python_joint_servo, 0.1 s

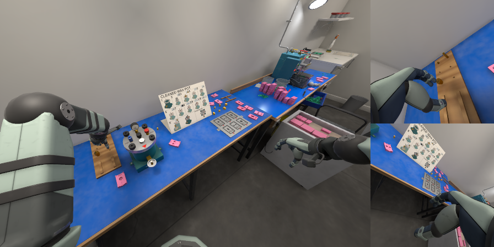R joints 171 77 27 120 66 -3 -61, 443 -364 1077, 0 -1 -100, 98 17 0, 65, tips 13 1 105, 20 78 106, 6 78 106, -8 34 56. L joints 129 18 -12 91 27 -6 35, 524 489 952, 0 2 -100, -40 -92 -1, 42, tips 13 -12 105, 20 -67 105, 6 -67 106, -8 -34 55. Torso joints 761. Base. Camera 137 6 1501, 74 6 -67, 8 -100 0
right.servo_j([2.987, 1.347, 0.473, 2.088, 1.145, -0.048, -1.070])
right.gripper.move(0.065)
right.move_thumb(0.013, 0.001, 0.105)
right.move_index(0.020, 0.078, 0.106)
right.move_middle(0.006, 0.078, 0.106)
right.move_ring(-0.008, 0.034, 0.056)
left.servo_j([2.244, 0.307, -0.214, 1.595, 0.470, -0.096, 0.612])
left.gripper.move(0.042)
left.move_thumb(0.013, -0.012, 0.105)
left.move_index(0.020, -0.067, 0.105)
left.move_middle(0.006, -0.067, 0.106)
left.move_ring(-0.008, -0.034, 0.055)
torso.move(0.761)
base.move(0.000, 0.000, 0.000)

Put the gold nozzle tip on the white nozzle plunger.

right.servo_j([2.987, 1.346, 0.473, 2.089, 1.145, -0.048, -1.069])
right.move_thumb(0.013, 0.001, 0.104)
right.move_middle(0.005, 0.078, 0.106)
right.move_ring(-0.008, 0.034, 0.055)
left.servo_j([2.150, 0.416, -0.271, 1.455, 0.318, -0.058, 0.439])
left.move_index(0.020, -0.066, 0.105)
left.move_ring(-0.008, -0.033, 0.055)
